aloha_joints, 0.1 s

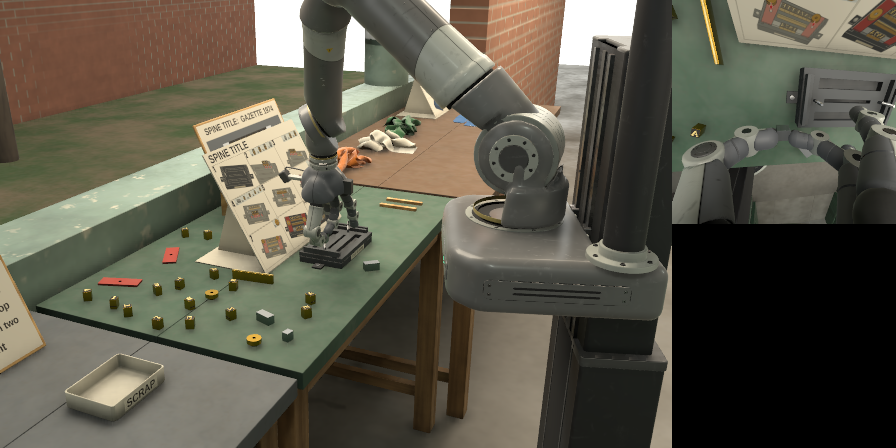R joints 15 44 -37 113 32 33 20, 407 -395 890, 0 -16 -99, -29 -95 15, 11, tips 0 -19 157, 30 94 176, 0 16 159, -30 96 176. Torso joints 817. Base. Camera 214 1041 1462, 11 -93 -35, -99 -12 0
[0.268, 0.765, -0.639, 1.978, 0.559, 0.573, 0.357, 0.08, 0.000, -0.019, 0.157, 0.030, 0.094, 0.176, 0.000, 0.016, 0.159, -0.030, 0.096, 0.176, 0.817, 0.000, 0.000, 0.000]

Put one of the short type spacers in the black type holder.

[0.229, 0.938, -0.806, 1.789, 0.560, 0.798, 0.692, 0.00, 0.000, -0.014, 0.155, 0.030, 0.094, 0.176, 0.000, 0.006, 0.154, -0.030, 0.094, 0.177, 0.817, 0.000, 0.000, 0.000]
